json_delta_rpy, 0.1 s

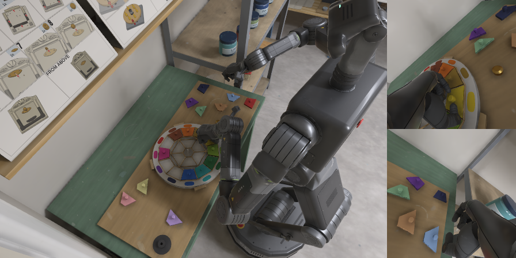R 442 -126 106, 0 0 -100, 100 0 0, 14, tips 18 26 107, 17 67 107, 7 44 74, -10 40 66, -22 39 59. L 343 165 40, 0 1 -100, -96 -27 0, 14, tips 17 -26 107, 17 -68 108, 6 -44 73, -10 -41 63, -22 -40 56. Base. Camera -90 641 1051, 42 -39 -82, -73 -68 -6

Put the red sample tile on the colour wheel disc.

{"left": {"position": {"x": 0.1, "y": -0.3, "z": 9.4}}}
